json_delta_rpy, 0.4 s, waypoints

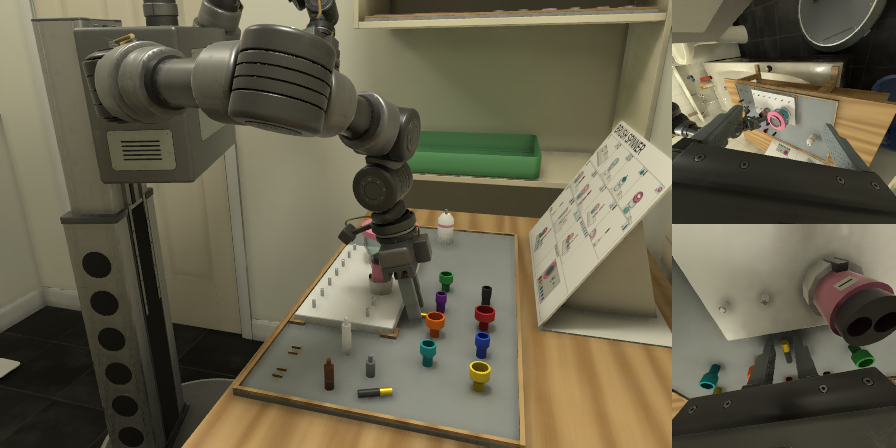R 518 -341 30, 25 -6 -97, 22 98 0, 25. L 340 136 331, -6 -59 -80, 51 67 -53, 110. Base. Camera 420 -1072 440, -3 94 -35, 100 3 -2

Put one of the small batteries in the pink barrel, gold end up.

{"right": {"position": {"x": -0.1, "y": 0.0, "z": -9.1}, "rotation": {"roll": 0.0, "pitch": 0.0, "yaw": 0.3}}, "left": {"position": {"x": 0.1, "y": -0.1, "z": 0.0}}}
